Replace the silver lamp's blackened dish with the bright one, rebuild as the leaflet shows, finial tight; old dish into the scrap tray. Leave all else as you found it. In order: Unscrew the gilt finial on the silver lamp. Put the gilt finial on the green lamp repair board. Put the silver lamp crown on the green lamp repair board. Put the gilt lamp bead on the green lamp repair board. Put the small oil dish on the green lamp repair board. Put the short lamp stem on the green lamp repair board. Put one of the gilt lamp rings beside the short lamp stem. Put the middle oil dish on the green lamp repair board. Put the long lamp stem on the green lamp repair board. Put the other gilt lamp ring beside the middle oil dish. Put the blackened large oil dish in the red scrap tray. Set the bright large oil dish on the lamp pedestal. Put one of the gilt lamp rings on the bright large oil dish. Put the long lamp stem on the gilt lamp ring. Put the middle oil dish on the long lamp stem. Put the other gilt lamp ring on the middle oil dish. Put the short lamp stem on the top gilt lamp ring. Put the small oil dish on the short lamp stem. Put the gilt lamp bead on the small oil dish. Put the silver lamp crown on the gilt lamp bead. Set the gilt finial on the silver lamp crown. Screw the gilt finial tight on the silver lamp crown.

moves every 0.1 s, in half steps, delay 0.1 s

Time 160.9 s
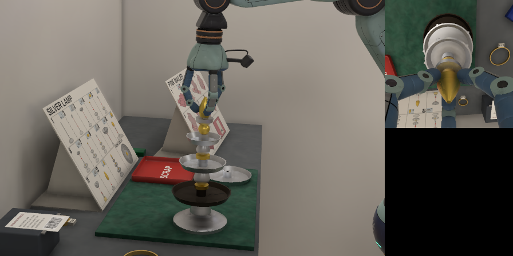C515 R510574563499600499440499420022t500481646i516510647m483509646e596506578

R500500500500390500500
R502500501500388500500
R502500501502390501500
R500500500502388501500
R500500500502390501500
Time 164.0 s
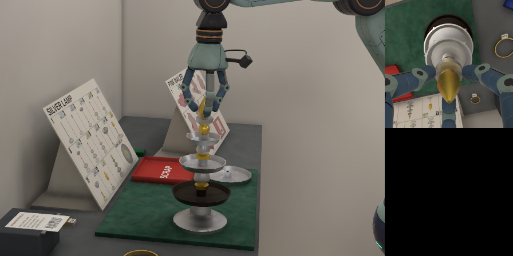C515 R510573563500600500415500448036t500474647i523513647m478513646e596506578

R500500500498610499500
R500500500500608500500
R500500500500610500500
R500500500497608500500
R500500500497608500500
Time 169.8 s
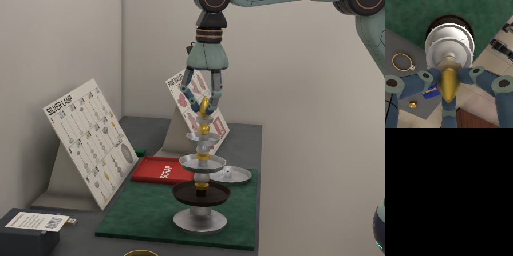C515 R510573563500600499600500494023t500480647i517510646m484509646e596506578

hold
R500498500500502500500t500508496i491492495m510496495
R500498500500504500500t500503499i497497499m504499499
R500500500500504500500t500499500i501501500m499500500
R502500501500512500500t500497500i502502500m497501500
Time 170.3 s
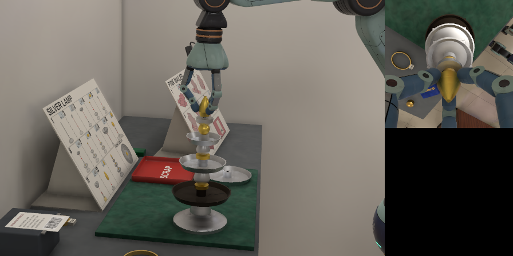C515 R510573563500600499600500494023t500480646i517510646m484510646e596506578

R502500501500546500500t500495500i504502500m496502500
R500500500498584499500
R500500500498602499500
R500500500498606499500i501501500m498501500
R500500500498606499500t500499500i501501500
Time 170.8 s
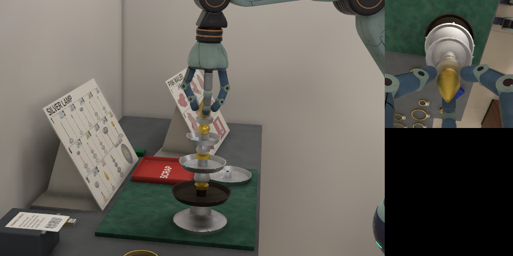C515 R510573563500600499583500444033t500475647i521512647m480512646e596506578

R500500500498602499500
R500500500500604500500
R500500500500604500500
R500500500498602499500
R500500500498606499500m499500500
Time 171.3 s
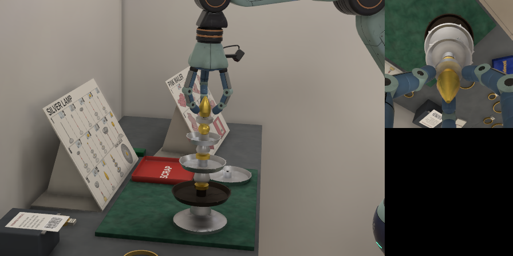C515 R510573563500600500498500400035t500474647i522513647m478513646e596506578

R500500500498604499500
R500500500498604499500
R500500500498606499500
R500500500500604500500
R500500500500606500500
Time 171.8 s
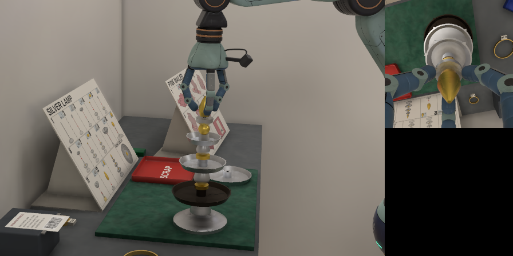C515 R510573563500600499416500446036t500474647i522513647m477513646e596506578

R500500500498596499500
R500500500498560499500
R500500500500522500500
hold
hold
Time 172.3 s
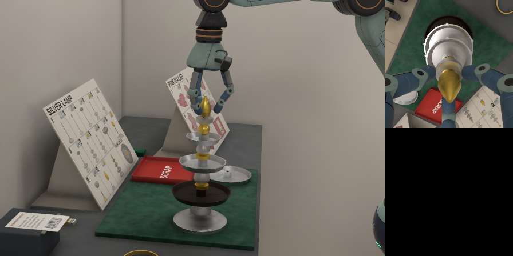C515 R510573563500600500401500510036t500474647i522513647m477513646e596507578

Rt500506500i496497500m504498500
hold
Rt500506500i496498500
Rt500506500i495498500m504498500
Rt500506500i495498500m504498500
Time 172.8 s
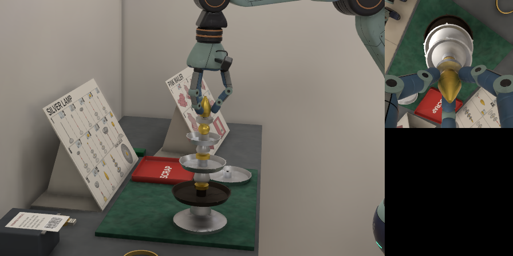C515 R511573563500600500400500510027t500480647i519511647m481511646e596506578

Rt500502499i499499499m501500500
Rt500505497i494496497m506497497
Rt500509495i489493494m511494494
R498500499500494500500t500512494i486492492m514492492
R500500500500456500500t500511495i486492493m513492494
R500500500500416500500m513493494
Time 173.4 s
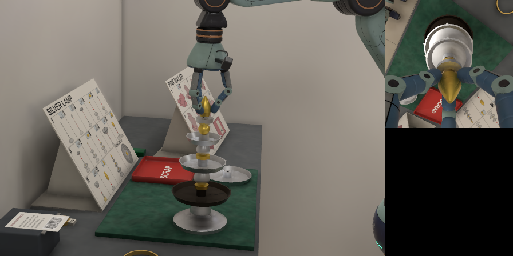C515 R511573563500600500400500508023t500482647i517510646m482510646e596507578

R499498502502400501500i488492494
R498498499502396501500
R498500499500394500500
R498500499500394500500
R498498499502394501500
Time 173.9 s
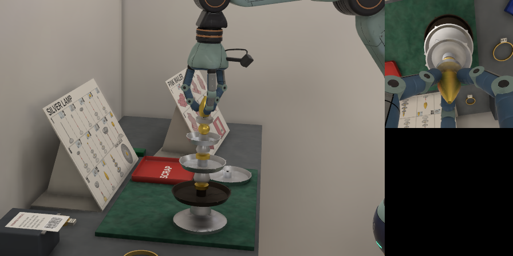C515 R511573563500600500432500427022t500482646i517510646m482509646e596507578

R500498497502394501500
R500500497500396500500
R501500498500394500500
R501498498502394501500
R501498498502394501500
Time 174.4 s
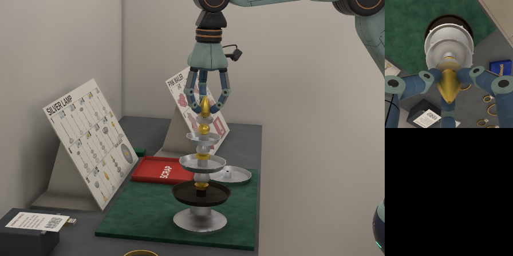C515 R510573564500600499525499403022t500482647i517510646m482509646e596507578

R501498498500392500500
R501498498500396500500
R501500498502396501500
R501500498502400501500
R501500498500438500500
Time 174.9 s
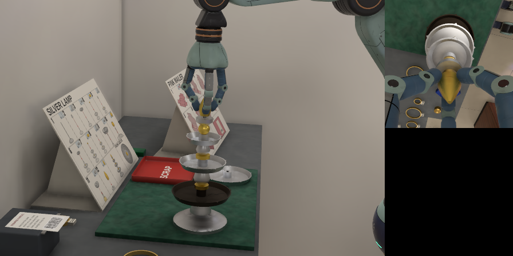C515 R510573563500600500595500468022t500482647i517509646m482510646e596506578

R501500498500480500500
hold
hold
R503496500
R503494500
